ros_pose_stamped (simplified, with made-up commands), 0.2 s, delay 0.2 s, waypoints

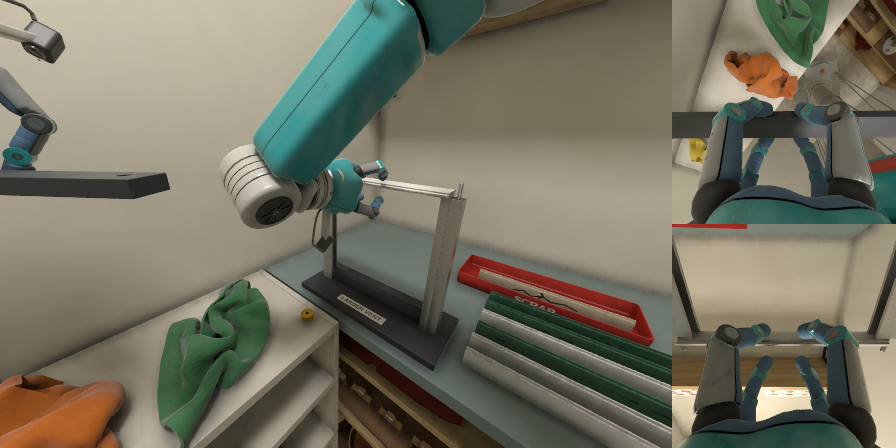R 546 -158 282, 58 -80 -15, 64 34 69, 43, tips 0 -29 123, 28 0 123, 0 28 123, -29 0 123. L 383 217 338, 0 -1 -100, 44 -90 1, 37, tips 0 25 122, 25 0 122, 0 -25 122, -24 0 122. Base. Head -12 21. Camera 168 -19 364, 91 -19 -36, -20 -98 0
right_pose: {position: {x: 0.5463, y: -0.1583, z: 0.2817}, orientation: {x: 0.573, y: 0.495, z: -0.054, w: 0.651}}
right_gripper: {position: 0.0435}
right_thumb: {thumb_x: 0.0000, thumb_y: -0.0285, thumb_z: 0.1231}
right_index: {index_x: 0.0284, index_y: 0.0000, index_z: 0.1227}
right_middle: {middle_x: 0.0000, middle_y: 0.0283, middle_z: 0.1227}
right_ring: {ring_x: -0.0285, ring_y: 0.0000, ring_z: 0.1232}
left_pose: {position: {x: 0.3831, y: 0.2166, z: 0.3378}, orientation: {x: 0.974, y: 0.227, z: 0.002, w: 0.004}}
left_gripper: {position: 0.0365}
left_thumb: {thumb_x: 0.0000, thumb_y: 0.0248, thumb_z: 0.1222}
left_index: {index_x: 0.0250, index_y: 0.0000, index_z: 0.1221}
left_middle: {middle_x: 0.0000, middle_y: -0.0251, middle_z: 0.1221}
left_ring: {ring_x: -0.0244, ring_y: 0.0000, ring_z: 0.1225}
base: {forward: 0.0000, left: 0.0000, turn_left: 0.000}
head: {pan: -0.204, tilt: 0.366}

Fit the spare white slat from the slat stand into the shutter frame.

right_pose: {position: {x: 0.5531, y: -0.1716, z: 0.2842}, orientation: {x: 0.576, y: 0.496, z: -0.053, w: 0.648}}
right_gripper: {position: 0.0429}
right_thumb: {thumb_x: 0.0000, thumb_y: -0.0266, thumb_z: 0.1231}
right_index: {index_x: 0.0270, index_y: 0.0000, index_z: 0.1228}
right_middle: {middle_x: 0.0000, middle_y: 0.0270, middle_z: 0.1227}
right_ring: {ring_x: -0.0265, ring_y: 0.0000, ring_z: 0.1233}
left_pose: {position: {x: 0.3826, y: 0.2163, z: 0.3387}, orientation: {x: 0.974, y: 0.228, z: 0.003, w: 0.000}}
left_gripper: {position: 0.0217}
left_thumb: {thumb_x: -0.0010, thumb_y: 0.0039, thumb_z: 0.1112}
left_index: {index_x: 0.0008, index_y: 0.0080, index_z: 0.1109}
left_middle: {middle_x: -0.0060, middle_y: -0.0011, middle_z: 0.1101}
left_ring: {ring_x: 0.0056, ring_y: 0.0070, ring_z: 0.1055}
base: {forward: 0.0001, left: 0.0001, turn_left: -0.001}
head: {pan: -0.208, tilt: 0.366}
